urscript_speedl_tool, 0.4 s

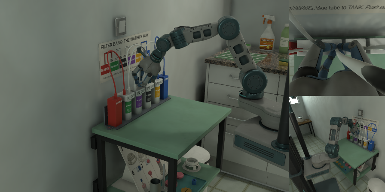R -18 550 1720, -45 83 32, 89 38 25, 9, tips 0 -14 156, 15 0 157, 0 14 156, -13 0 157. Camera 719, 0 34 94, 100 -1 0

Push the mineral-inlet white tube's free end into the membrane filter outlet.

speedl(in_tool([-0.007, 0.006, 0.013, -0.01, -0.01, 0.00]), a=5)
rq_move(255)
set_thumb([0.000, 0.000, 0.000])
set_index([0.000, 0.000, 0.000])
set_middle([0.000, 0.000, 0.000])
set_ring([0.000, 0.000, 0.000])
